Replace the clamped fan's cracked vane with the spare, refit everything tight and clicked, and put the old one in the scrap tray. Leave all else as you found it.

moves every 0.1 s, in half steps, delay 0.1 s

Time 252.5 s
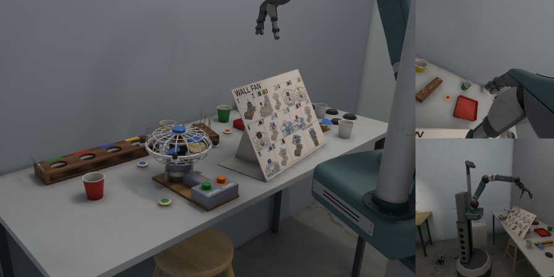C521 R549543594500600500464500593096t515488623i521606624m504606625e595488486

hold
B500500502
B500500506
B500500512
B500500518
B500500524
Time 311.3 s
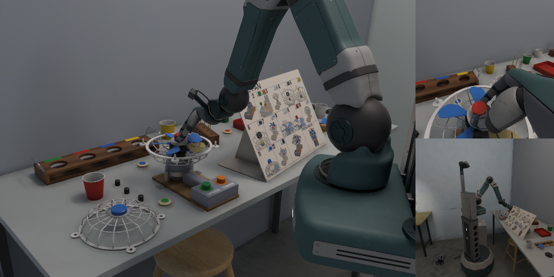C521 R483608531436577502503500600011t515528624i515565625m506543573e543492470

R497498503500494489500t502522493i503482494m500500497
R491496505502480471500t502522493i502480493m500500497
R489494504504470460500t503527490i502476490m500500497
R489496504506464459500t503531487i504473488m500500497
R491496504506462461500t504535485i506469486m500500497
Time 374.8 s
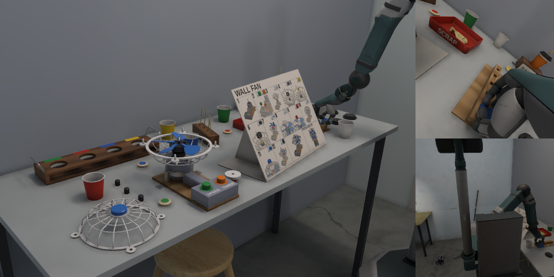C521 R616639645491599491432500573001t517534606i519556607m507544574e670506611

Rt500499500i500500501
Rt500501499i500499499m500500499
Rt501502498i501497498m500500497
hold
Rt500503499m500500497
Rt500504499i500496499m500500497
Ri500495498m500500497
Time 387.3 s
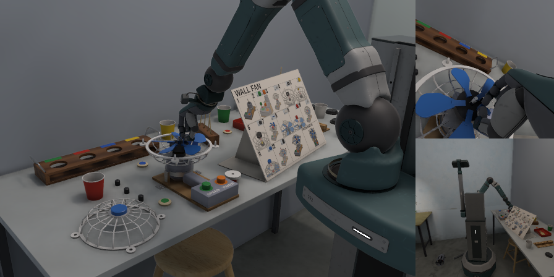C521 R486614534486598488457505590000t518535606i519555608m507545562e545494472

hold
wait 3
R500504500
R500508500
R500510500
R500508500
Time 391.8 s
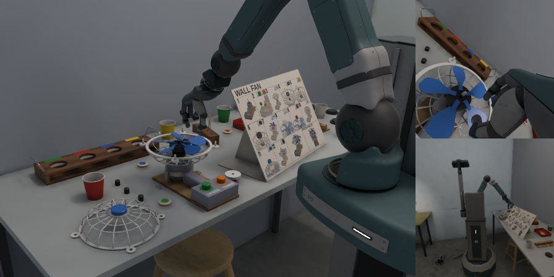C521 R492603533500600500437500578038t518512622i514588625m506543574e552488465

Rt497483499i501511498
Rt498492498
hold
Ri500501500
hold
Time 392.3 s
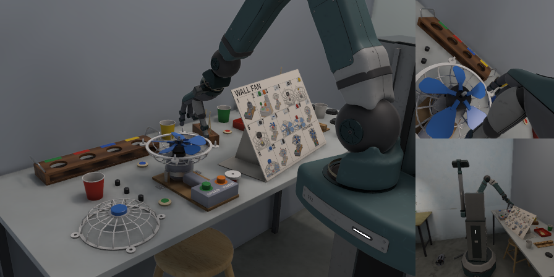C521 R492603533500600500437500578071t515488623i515605623m506543574e552488465

hold
hold
R507484494t500508502i500493502
R516468487t500512502i500489502
R539462475500504500500t500512501i500489501
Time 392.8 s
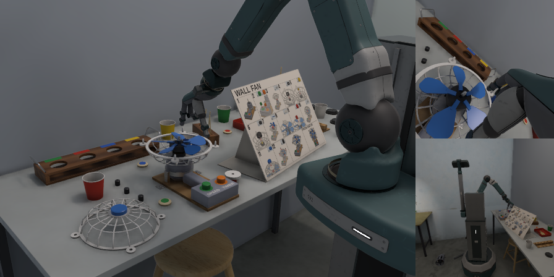C521 R493601532500600500437500578067t515491624i515602625m506543574e554486462

R564466469500508500500t500512500i500488500
R582474477500512500500t500509500i500490500
R590482489500516500500t500501500i500499500
R582494503500518500500t500506500i500494500m500500499
R568512514498516499500t499500500i500500499m500500501
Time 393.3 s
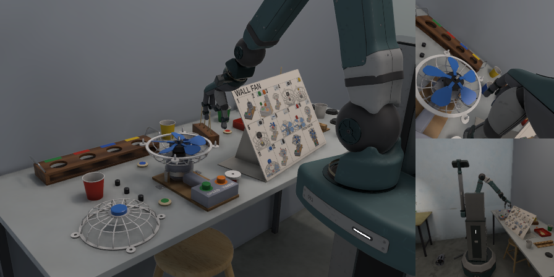C521 R511594527499600501446499584047t516504625i515588626m506543574e566481450

R547544516499512497500t500505500i501495500m500500499
R529572515i500499500m500500501
R518590510501504498500t500502500i500496500
R510596507t500501500i499500500
R507592503t500501500i500497500
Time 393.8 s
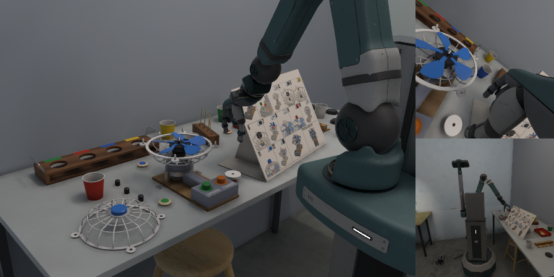C521 R521610529500600500453500588040t515508625i515583625m506543574e560486465

R504582502i500501500
R502566501i500501500
R502550501
R500526500
R500508500
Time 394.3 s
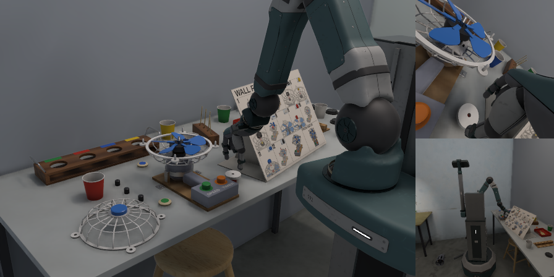C521 R521629530500600500453500588039t515509625i515584625m506543574e553494478

hold
hold
R500516500t500503500i500495500
R500534500
R500538500t500503500i500495500
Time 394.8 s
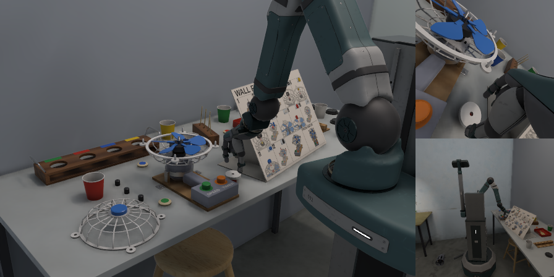C521 R521631530500600500453500588037t515510625i515582625m506543574e552497481

R500532500t500503500i500495500
R500518500t500503500i500495500
R500508500t500503500i500495500
Rt500504500i500495500
Rt500504500i500495500
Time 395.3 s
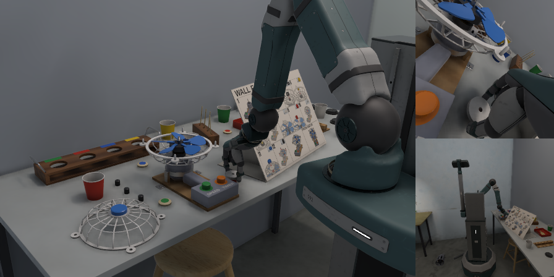C521 R521637530500600500453500588030t515514625i515575625m506543574e550500484

Rt500502500i500498500
Rt500506499i501494499m500500498
Rt500512498i501489498m500500497
Rt501513498i502487497m500500497
R500496500t501514498i501486497m500500497
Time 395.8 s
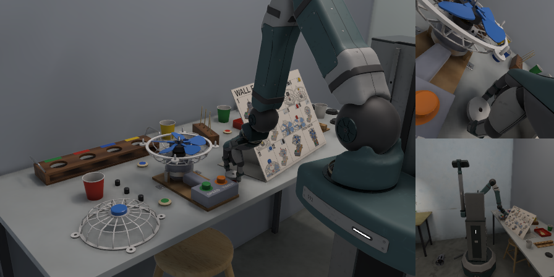C521 R521637530500600500453500588027t515516624i515573625m506543572e550500484

R500482500i501485497m500500497
R500462500t501514498i501486497m500500497
R500436500m500500497
R500414500
R496400498m500500497
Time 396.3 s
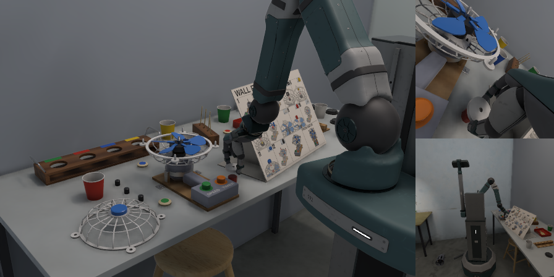C521 R521627530500600500453500588026t515516624i515572625m506543568e555491474

R492394499
R487396501500498500500t502514498m500500497
R475404502500494500500
R453434503498490499500
R429466502498486499500m500501498
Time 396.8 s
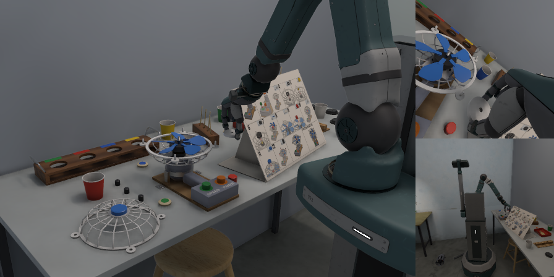C521 R518602530500600501451499587026t515516625i515572625m506543565e564483456

R409488504500482500500
R395496505500480500500
R390502502500482500500
R395510500499484502500
R415526500501486503500
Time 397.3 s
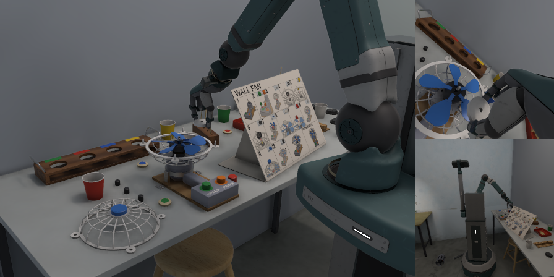C521 R492597532501600500436501577027t515516625i515572625m506544563e553487462

R441538501502490501500
R468536497
R488528497
R499518497
R501512498
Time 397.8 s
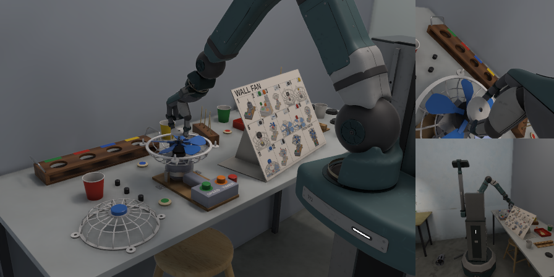C521 R481605532500600500432500573027t515516625i515572625m506544563e546491467

R500512500
R500512500
hold
R500502500
hold
